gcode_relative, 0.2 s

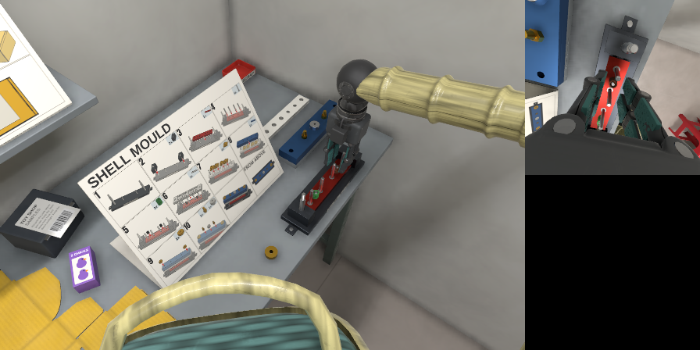R 730 -66 78, -1 1 -100, -44 -90 0, 30. Camera 83 -4 778, 62 13 -78, 20 -98 0

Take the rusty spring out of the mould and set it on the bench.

G91 G1 X0.1 Y0.1 Z-17.2
